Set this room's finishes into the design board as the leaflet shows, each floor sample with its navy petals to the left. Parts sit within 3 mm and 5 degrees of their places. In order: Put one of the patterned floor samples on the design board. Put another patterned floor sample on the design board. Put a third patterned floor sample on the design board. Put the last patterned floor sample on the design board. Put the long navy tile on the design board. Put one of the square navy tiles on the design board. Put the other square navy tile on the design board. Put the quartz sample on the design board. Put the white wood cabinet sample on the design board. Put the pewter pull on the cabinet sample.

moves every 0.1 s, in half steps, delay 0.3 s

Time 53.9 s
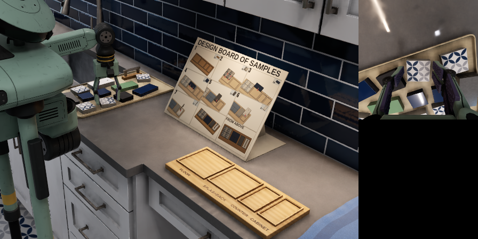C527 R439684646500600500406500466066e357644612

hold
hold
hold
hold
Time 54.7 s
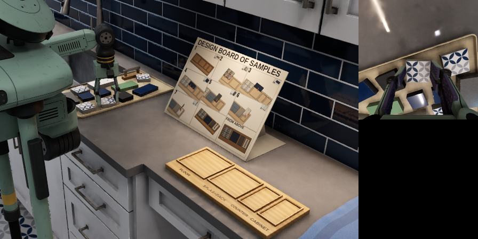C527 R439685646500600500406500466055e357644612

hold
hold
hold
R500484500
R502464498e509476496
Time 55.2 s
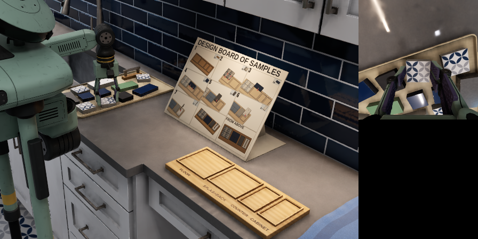C527 R439685646500600500406500466055e357644612

R512444489e515462495
R524432476
R549438451500492500500e536468513
R570456427500480500500e550484530
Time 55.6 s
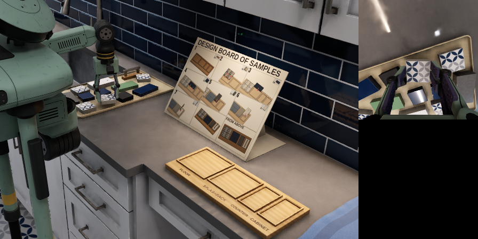C527 R439680645500600500406500465055e358642612

R584474414498466500500e560494540
R586486414498454498500e569498542
R585494412500446498500e574490537
R587498409500440498500e580480530
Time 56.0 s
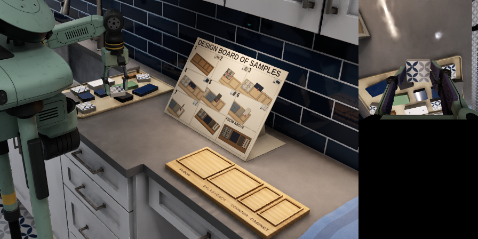C527 R451668633500600501410500456055e365635614

R589500409500438498500e588478526
R587502411498438498500e594476520
R589502409498436498500e602476517
R587500409500438498500e615494520
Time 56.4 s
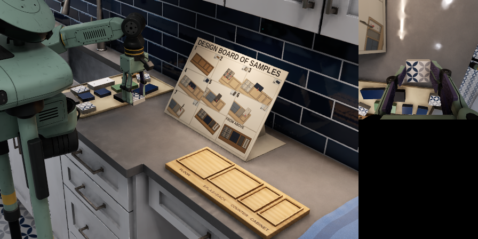C527 R469667614499600501435500424055e381632622

R589500409500438498500e629510519
R591502409500438498500e633508508
R589502409500436498500e627500493
R589500409500436498500e625498481
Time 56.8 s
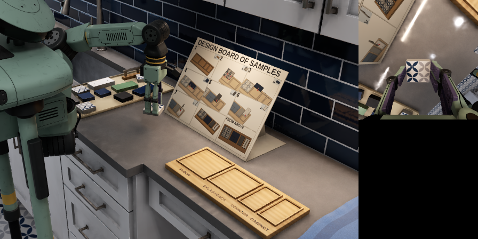C527 R488667595499600501476501403055e404628626

R589502411500438498500e625504473
R586508414500440498500e620514468
R579514419500444498500e604510461
R572520427500452498500e592516462
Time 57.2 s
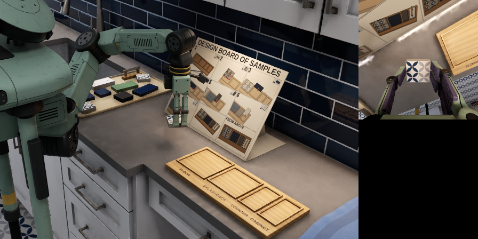C527 R507667575499600501523501403055e432628625

R558528445500466498500e569520471
R541534460498478498500
R522532479
R510526492500498498500
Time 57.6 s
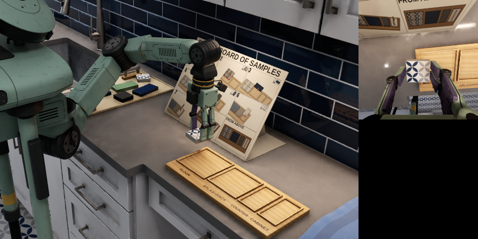C527 R523670558499600500557501418055e456630616

hold
hold
R500500502
hold
